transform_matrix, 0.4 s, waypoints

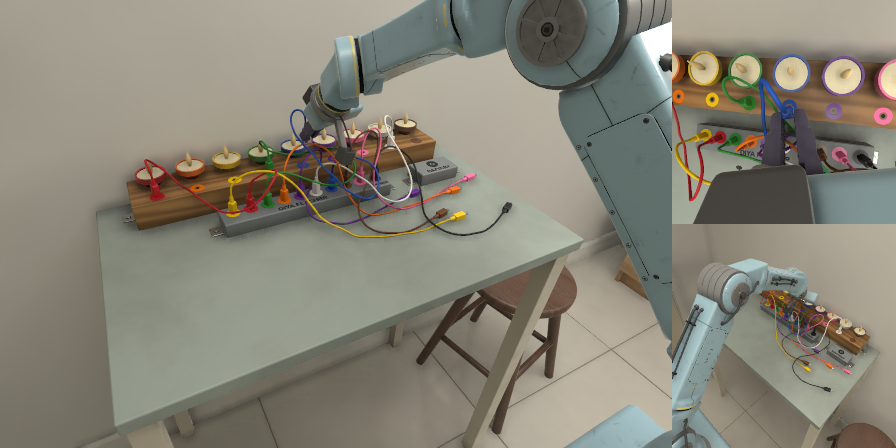R 756 129 915, 61 16 -78, 26 -96 0, 11. Base. Camera 91 419 1244, 71 -38 -60, -45 -89 2
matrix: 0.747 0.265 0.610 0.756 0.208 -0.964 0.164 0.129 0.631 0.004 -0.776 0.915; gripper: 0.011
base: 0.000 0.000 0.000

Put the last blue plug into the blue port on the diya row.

matrix: 0.739 0.261 0.621 0.764 0.202 -0.965 0.165 0.134 0.643 0.004 -0.766 0.891; gripper: 0.000
